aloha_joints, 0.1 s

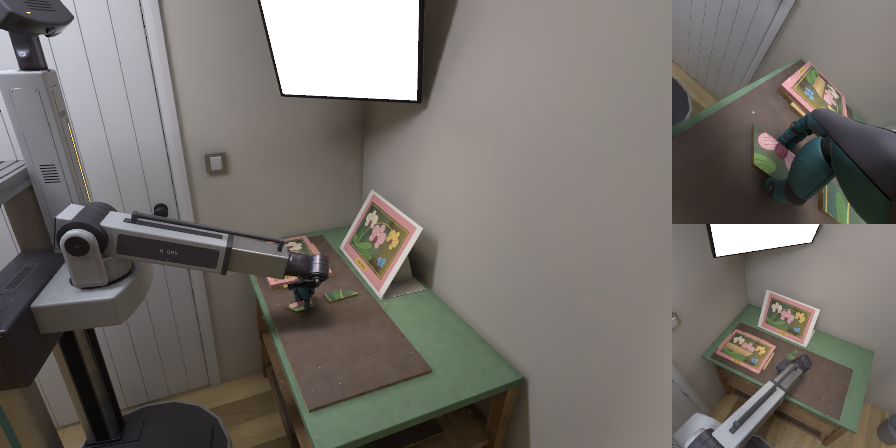R joints 2 73 144 36 -86 -113, 605 88 27, 0 0 -100, -25 97 0, 50, tips 15 14 122, 24 78 123, 6 80 124, -9 32 78, -18 32 70. Torso joints 706. Base. Camera 491 -1055 868, 18 89 -42, 98 -20 0
[0.028, 1.280, 0.144, 0.621, -1.499, -1.964, 0.54, 0.015, 0.014, 0.122, 0.024, 0.078, 0.123, 0.006, 0.080, 0.124, -0.009, 0.032, 0.078, -0.018, 0.032, 0.070, 0.706, 0.000, 0.000, 0.000]

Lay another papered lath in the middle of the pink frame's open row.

[0.029, 1.277, 0.145, 0.619, -1.497, -1.963, 0.34, 0.015, 0.017, 0.122, 0.024, 0.072, 0.123, 0.006, 0.074, 0.123, -0.009, 0.031, 0.077, -0.018, 0.032, 0.070, 0.706, 0.000, 0.000, 0.000]
